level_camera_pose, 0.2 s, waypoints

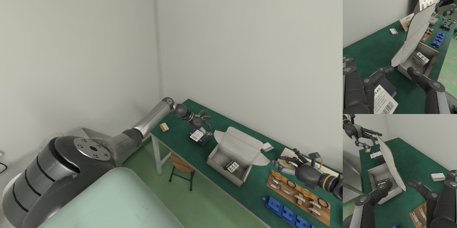R 502 574 307, -33 50 80, 93 3 36, 32, tips 0 -26 145, 23 101 131, 0 24 146, -23 101 131. L 235 612 525, 81 58 -13, -13 -3 -99, 29, tips 0 25 144, 23 -99 132, 0 -21 146, -23 -101 130. Base. Camera 1655, 0 67 74, 100 0 0
R626644327467550580593503536032t500500500i500500500m500500500r500500500 L559653381581558487487497401029t500500500i500500500m500500500r500500500 B500500500

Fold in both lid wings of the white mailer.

R627651332471554579594501534033i500502499r500502499 L567651385581555480476499403032i500497497m500497500r500499499
